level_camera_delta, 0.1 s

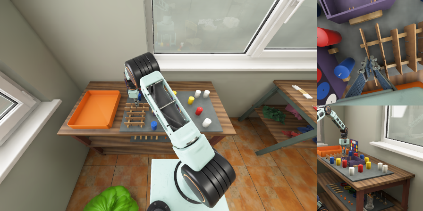R -178 684 560, 0 100 0, 0 0 -100, 2. Base. Head 0 52. Camera 736, 0 78 62, 100 0 0

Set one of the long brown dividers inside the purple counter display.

R501483500500500500498
